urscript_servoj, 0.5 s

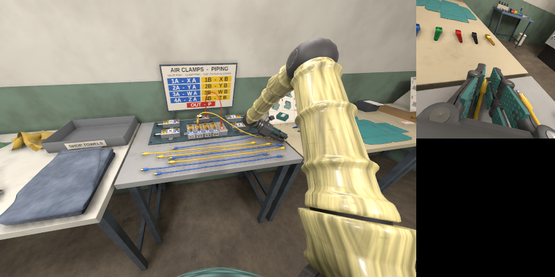R joints 130 24 -7 87 -72 -86 -37, 665 -689 30, -53 -76 -39, -82 57 0, 13. Torso joints 443. Base. Head -18 34. Camera 134 -28 509, 78 -26 -57, -32 -95 0
servoj([2.2617, 0.4119, -0.1266, 1.5167, -1.2639, -1.4993, -0.6404])
rq_move(226)
set_torso([0.443])
set_base([0.000, 0.000, 0.0000])
set_head([-0.3206, 0.6010])

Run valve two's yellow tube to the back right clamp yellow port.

servoj([2.3162, 0.4334, -0.1129, 1.5227, -1.2538, -1.5076, -0.6660])
rq_move(255)
set_torso([0.444])
